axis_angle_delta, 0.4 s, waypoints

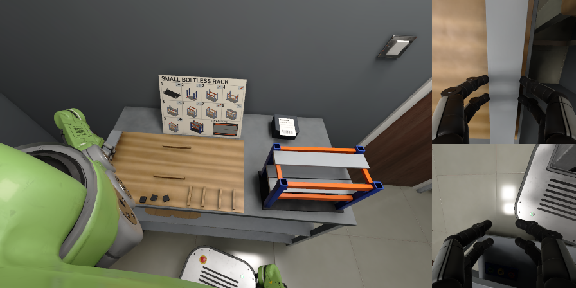R 158 -219 517, -1 -21 -98, -31 93 -19, 40, tips 18 -28 147, 18 28 147, -18 28 147, -18 -28 147. L 353 692 860, -1 0 -100, -26 96 0, 51, tips 18 34 146, 18 -33 146, -18 -33 146, -18 33 146. Base. Head 20 55. Camera 100 28 1625, 54 19 -82, 34 -94 0

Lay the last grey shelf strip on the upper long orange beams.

right position: 0.0 0.0 0.0; gripper: 4.0; thumb: 0.0 0.0 0.1; index: 0.0 0.0 0.0; middle: 0.0 0.0 0.0; ring: 0.0 0.0 0.0
left position: 1.4 -1.6 5.5; rotation: 0.05 -0.04 -1.00 1.8; gripper: 3.6; thumb: 0.0 -0.8 -0.1; index: 0.0 1.3 -0.2; middle: 0.0 1.3 -0.3; ring: 0.0 -1.3 -0.2
base: 0.0 0.0 0.0
